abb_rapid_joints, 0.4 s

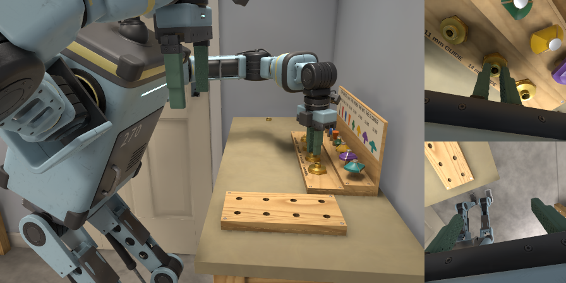R joints 152 59 -80 119 -54 113 -111, 348 -275 300, 1 -1 -100, 0 -100 1, 110. L joints 117 34 -88 90 89 -91 94, 556 173 49, 1 0 -100, 61 -79 0, 16. Torso joints 388. Base. Camera 509 -751 396, -25 91 -33, 97 25 -4
T_ROB_R: MoveAbsJ [151.8,59.3,-80.2,119.4,-54.2,113.3,-110.9], vmax, fine, tool0;
T_ROB_R: g_MoveTo 110.0;
T_ROB_L: MoveAbsJ [117.0,33.7,-88.5,90.3,88.6,-90.8,94.0], vmax, fine, tool0;
T_ROB_L: g_MoveTo 16.1;
Set_torso [388.0];
Set_base [0.0,0.0,0.0];

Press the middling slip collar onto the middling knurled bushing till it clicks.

T_ROB_R: MoveAbsJ [151.8,59.2,-80.2,119.4,-54.2,113.2,-110.8], vmax, fine, tool0;
T_ROB_L: MoveAbsJ [117.8,40.8,-86.8,95.4,90.2,-93.0,91.6], vmax, fine, tool0;
T_ROB_L: g_MoveTo 16.0;
